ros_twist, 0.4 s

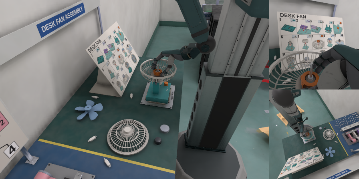R 20 -375 155, 34 -50 -80, -72 -69 13, 48, tips 15 15 125, 22 77 126, 4 79 126. Base. Camera 728 -350 608, -76 -16 -63, -17 98 -4

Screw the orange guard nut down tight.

twist: {linear: {x: 0.005, y: -0.006, z: -0.004}, angular: {x: 0.63, y: 0.65, z: 0.71}}
gripper: {position: 0.048}
thumb: {thumb_x: 0.000, thumb_y: 0.000, thumb_z: 0.000}
index: {index_x: 0.000, index_y: 0.000, index_z: 0.000}
middle: {middle_x: 0.000, middle_y: 0.000, middle_z: 0.000}
cmd_vel: {linear: {x: 0.000, y: 0.000}, angular: {z: 0.000}}
